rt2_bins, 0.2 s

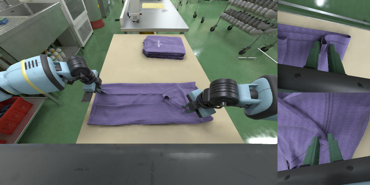R 403 -256 836, 19 7 -98, -92 -35 -20, 18. L 533 241 831, 20 0 -98, 98 0 20, 18. Base. Head 0 55. Camera 190 0 1290, 57 0 -82, 0 -100 0

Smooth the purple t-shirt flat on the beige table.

0 125 128 128 126 132 130 213 125 128 128 128 134 128 214 128 128 128 128 128
